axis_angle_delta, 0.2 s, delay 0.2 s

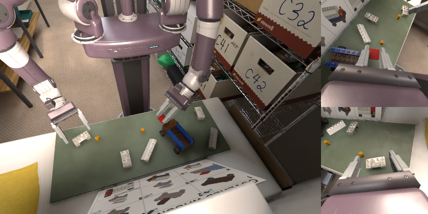R 382 -307 58, 74 34 -58, 42 -91 0, 80. L 425 32 105, 25 -69 -68, -94 -35 0, 31. Base. Camera 772 -114 645, -58 22 -79, 30 95 5

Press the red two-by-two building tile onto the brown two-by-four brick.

right position: 0.0 0.1 0.0
left position: 1.7 3.1 -1.0; rotation: -0.15 -0.07 -0.99 0.7; gripper: 0.0
base: 0.0 0.0 0.0
